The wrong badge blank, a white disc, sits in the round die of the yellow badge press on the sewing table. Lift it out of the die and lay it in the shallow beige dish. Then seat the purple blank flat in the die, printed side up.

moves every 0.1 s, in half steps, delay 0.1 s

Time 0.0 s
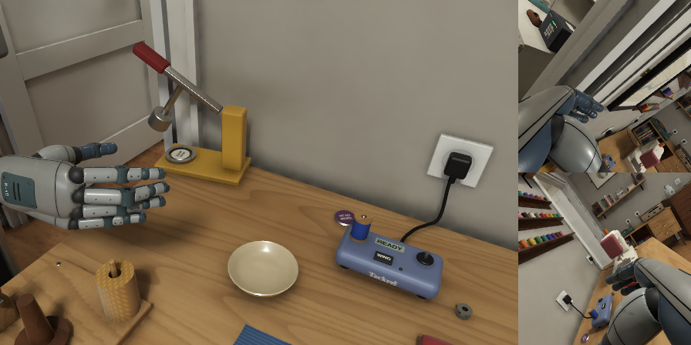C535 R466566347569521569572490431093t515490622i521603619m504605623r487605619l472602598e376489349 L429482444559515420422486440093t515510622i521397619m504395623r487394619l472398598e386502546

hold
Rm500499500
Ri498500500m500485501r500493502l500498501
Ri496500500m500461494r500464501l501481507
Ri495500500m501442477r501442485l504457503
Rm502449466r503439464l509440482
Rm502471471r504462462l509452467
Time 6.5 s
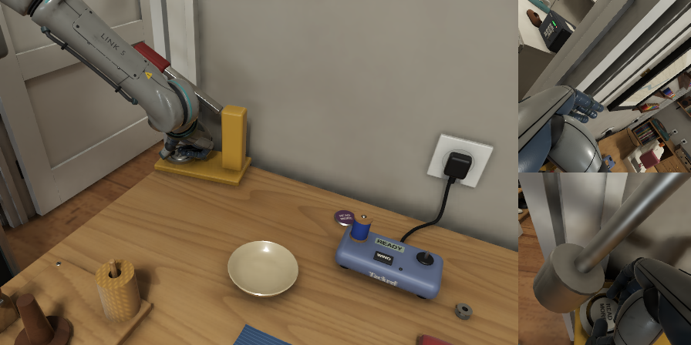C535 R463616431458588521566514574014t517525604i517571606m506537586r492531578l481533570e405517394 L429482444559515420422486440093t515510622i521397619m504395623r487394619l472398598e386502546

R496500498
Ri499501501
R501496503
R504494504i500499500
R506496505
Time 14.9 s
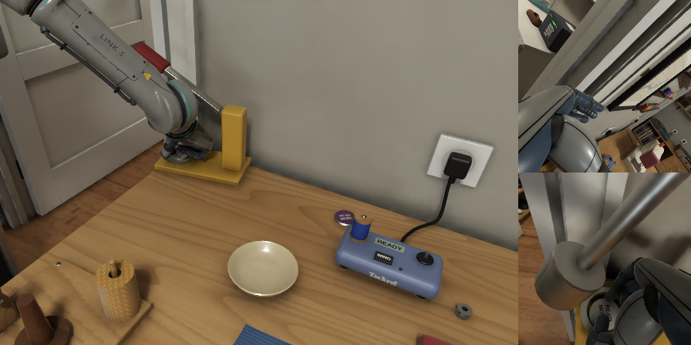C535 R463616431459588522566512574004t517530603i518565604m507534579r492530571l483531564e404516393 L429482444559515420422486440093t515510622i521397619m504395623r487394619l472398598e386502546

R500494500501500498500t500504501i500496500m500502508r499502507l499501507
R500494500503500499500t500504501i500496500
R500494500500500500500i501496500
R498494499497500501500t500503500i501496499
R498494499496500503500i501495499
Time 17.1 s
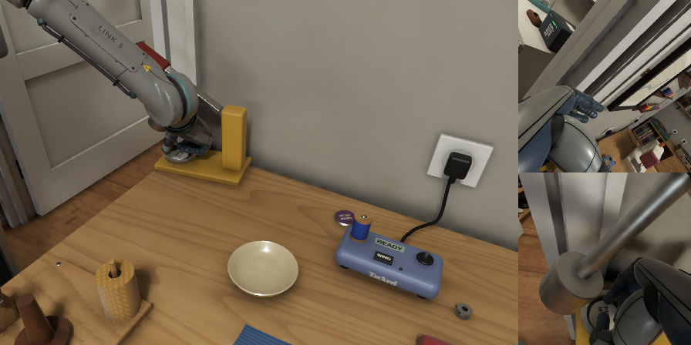C535 R463614431458588521566514574007t517530604i518566605m507537586r491531579l482532571e404515393 L429482444559515420422486440093t515510622i521397619m504395623r487394619l472398598e386502546

R500510504
R502508501
R501508498
R499508497
R496508498
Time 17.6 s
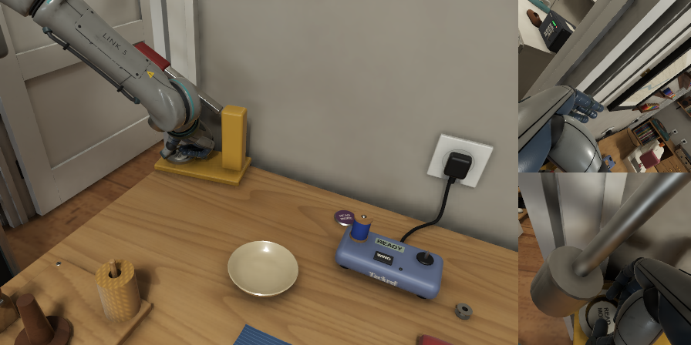C535 R464616432458588521566514574013t517525604i518569605m507537586r491531579l482532571e405517394 L429482444559515420422486440093t515510622i521397619m504395623r487394619l472398598e386502546

R496506498i499502501
R499504497
R499504497
R497504496i499503501
hold
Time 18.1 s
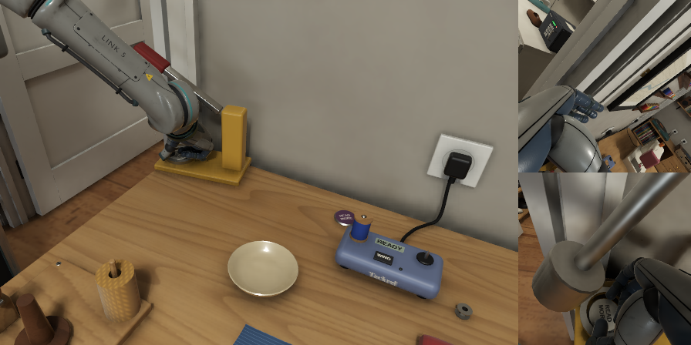C535 R463617431458588521566514574013t517525604i518569605m507537586r491531579l482532571e405517393 L429482444559515420422486440093t515510622i521397619m504395623r487394619l472398598e386502546

hold
Ri499502502
hold
Rt501505500i499502501
R500504500i500501500
hold
Rt500502500
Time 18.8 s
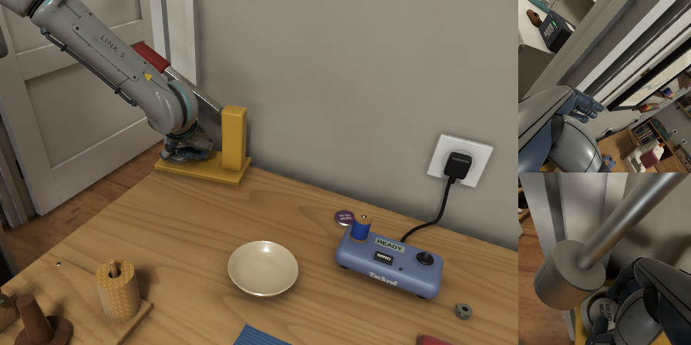C535 R463617431458588521566514574009t518529604i518570605m507537586r491531579l482532571e405517393 L429482444559515420422486440093t515510622i521397619m504395623r487394619l472398598e386502546

hold
Rt500501501
Rt500498500i500499500m500499500r500500499l501500500
Rt500499499i500498500m500498497r500499496l501500497
Rm500498496l501499496
Rm500498496r500499496l501499496
Rm500499496r500499496l501499497
Rm500499496r500499496l501500498
hold
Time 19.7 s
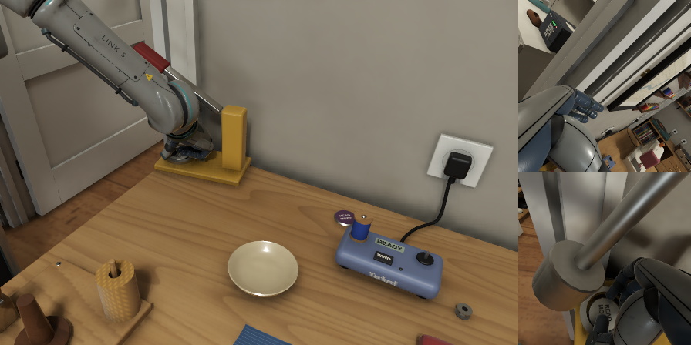C535 R463617431458588521566514574007t517529603i518569605m507534580r491529573l483531565e405517393 L429482444559515420422486440093t515510622i521397619m504395623r487394619l472398598e386502546

Rr500500497l501500499
Rm500500499
hold
Rr500500498
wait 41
R498500499
R498498499
R498496499
R499494497t500501500i500497499
R499492497
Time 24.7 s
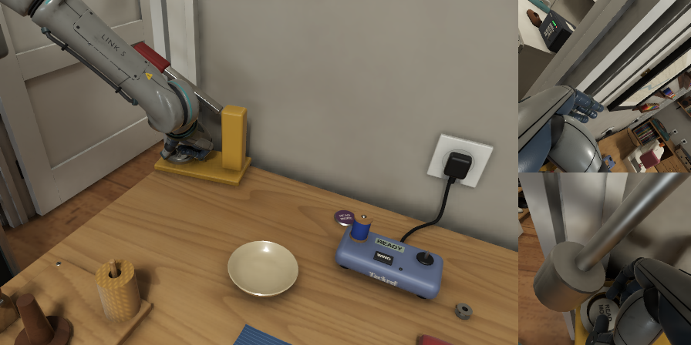C535 R463616431458588521566514574007t517529603i518570605m507534579r492530571l483531563e404516393 L429482444559515420422486440093t515510622i521397619m504395623r487394619l472398598e386502546

R499494497
hold
hold
hold
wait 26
R498496499
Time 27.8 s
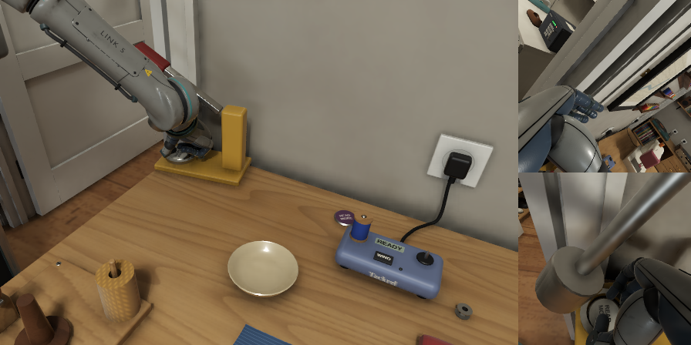C535 R463615431458588521566514574006t517530603i517570605m507534579r492530571l483531563e404516393 L429482444559515420422486440093t515510622i521397619m504395623r487394619l472398598e386502546

R498494499
R499492497
R499492497
R497494496503500499500
R497494496504500497500
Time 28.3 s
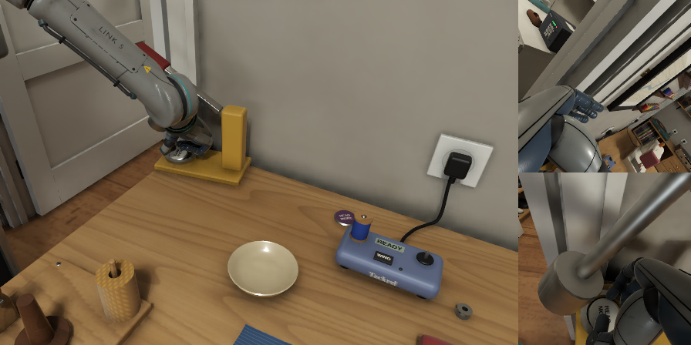C535 R463613431458588521566514574006t517530603i517569605m507534579r492530571l483531563e404514393 L429482444559515420422486440093t515510622i521397619m504395623r487394619l472398598e386502546

R497494496504500497500
R499494497504500496500
R499494497505500494500
R497494496507500495500
R496496498506500496500
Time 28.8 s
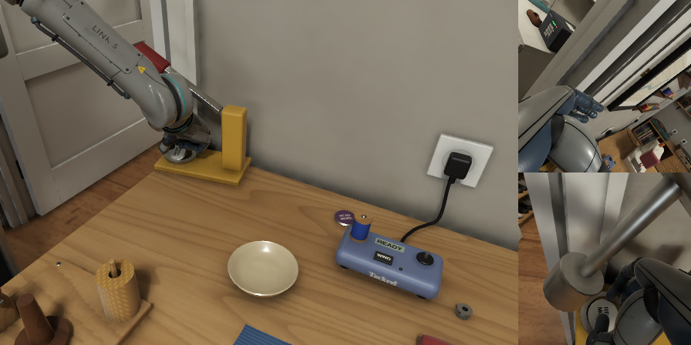C535 R463612430462589525566508574005t517530603i518568604m507534578r492530571l483531563e403512390 L429482444559515420422486440093t515510622i521397619m504395623r487394619l472398598e386502546

R498496499504500496500
R499496497504500496500t500501500
R499496497504500496500i500499500
Ri500499500
Rt500502501i500497501m499503508r499502507l499502508
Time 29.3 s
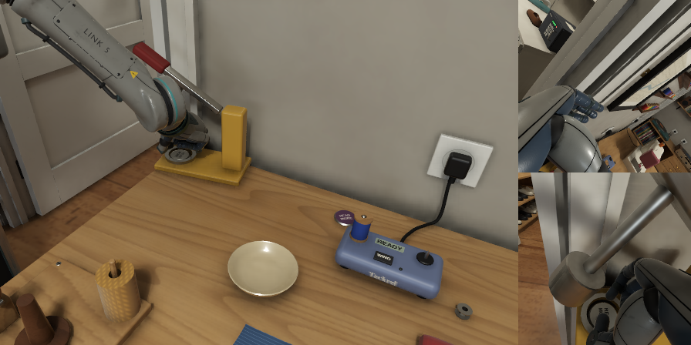C535 R462611430465589529567502575004t517531603i518567604m507534578r492530571l483531563e403511387 L429482444559515420422486440093t515510622i521397619m504395623r487394619l472398598e386502546

Rt500503501i500496500
Ri500496500m500502507
Rt500502500i501495499r500500501
Rt500502500i501495499m500500501
Rt500502500i501495499
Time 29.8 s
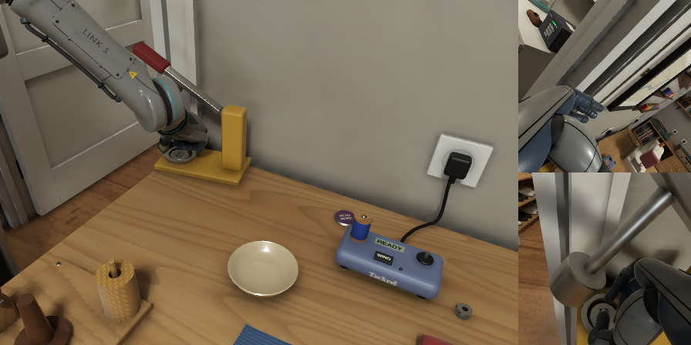C535 R462611430465589529567502575000t517535604i519561604m506536587r491532579l481532571e403511387 L429482444559515420422486440093t515510622i521397619m504395623r487394619l472398598e386502546

Rt500497500i500496499
Ri500496499
Ri500496499
Rt500498500i499506501
R506508505491500509500t500498500i498510502
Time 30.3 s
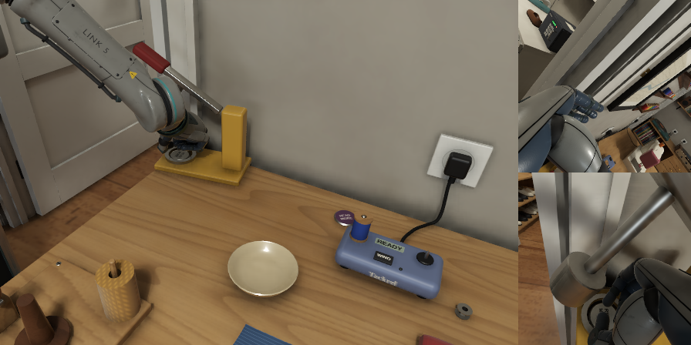C535 R462611430465589529567502575000t517532604i519555603m506536587r491531579l481532571e403511387 L429482444559515420422486440093t515510622i521397619m504395623r487394619l472398598e386502546

R512516512483500516500t500498500
R512518517488500512500
R509518513494500504500
R506516505
R504512502500500500500
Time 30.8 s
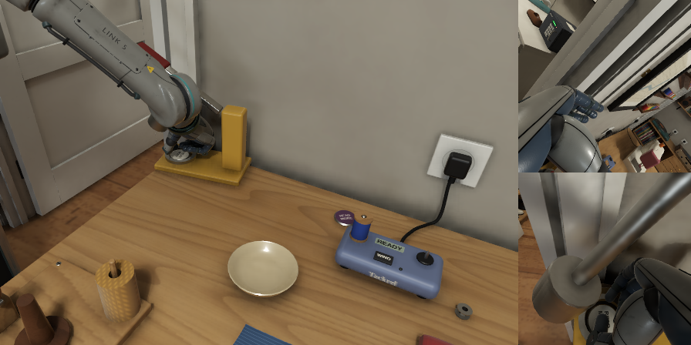C535 R465615433458588521566514574005t517530604i518565605m506536587r491531579l481532571e405517395 L429482444559515420422486440093t515510622i521397619m504395623r487394619l472398598e386502546

R502510501
R500508500
R498506499
R497508496
R497508496i500502501
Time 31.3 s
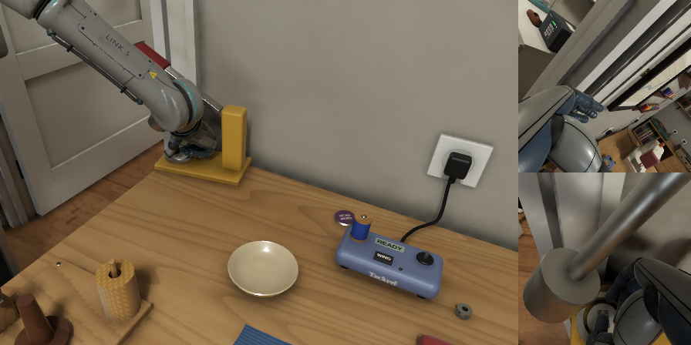C535 R465616433458588521566514574005t517530604i518564604m506536587r491531579l481532571e405519395 L429482444559515420422486440093t515510622i521397619m504395623r487394619l472398598e386502546

R497508496
R496504498i499503502
R496504498
Ri499503502
Ri499503502
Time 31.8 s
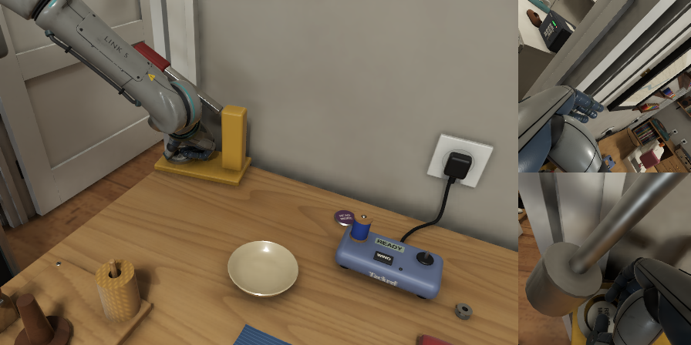C535 R464617432458588521566514574005t517530604i518565604m506536587r491531579l481532571e405518394 L429482444559515420422486440093t515510622i521397619m504395623r487394619l472398598e386502546

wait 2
Rt500505500i499502501
Ri500501501
hold
Rt500502500
hold
Rt500499500
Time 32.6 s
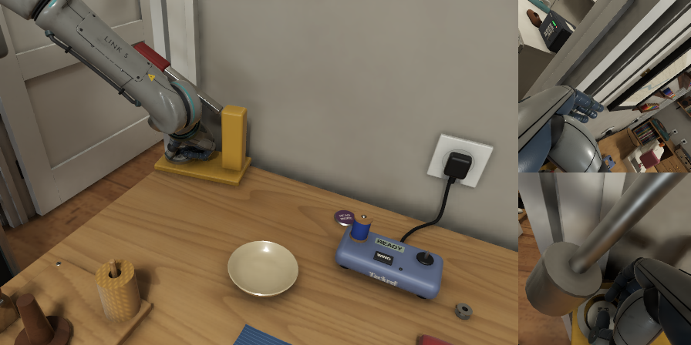C535 R464617432458588521566514574000t517535604i518564604m506536587r491531579l481532571e405518394 L429482444559515420422486440093t515510622i521397619m504395623r487394619l472398598e386502546

Rt500499499i500498500m500499498r500500498l501500499
Rt500500499m500498496r500499496l501499496
Rm500498496l502499496
Ri500498500m500498496r500499496l502499496
Rm500498496r500499496l501499496
Rm500499496r500499496
Rm500499496r500499496l501500497
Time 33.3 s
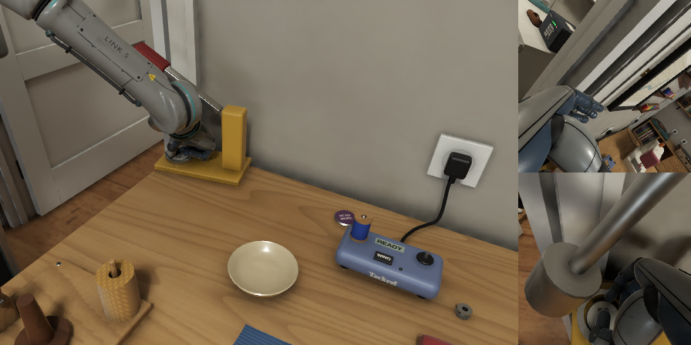C535 R465617432458588521566514574000t517535603i518564604m506533581r491530573l483531564e405519395 L429482444559515420422486440093t515510622i521397619m504395623r487394619l472398598e386502546

Rr500499496l501500498
Rm500500497r500500496
hold
Rr500500497
Rr500500497
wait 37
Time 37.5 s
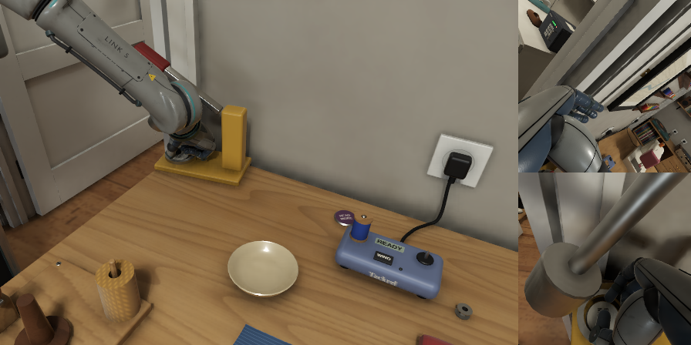C535 R465617432458588521566514574000t517535603i518564604m506533576r492529569l483531561e405519395 L429482444559515420422486440093t515510622i521397619m504395623r487394619l472398598e386502546

hold
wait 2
R496500498
R496498498
R496496498
R499494497t500501500i500496499
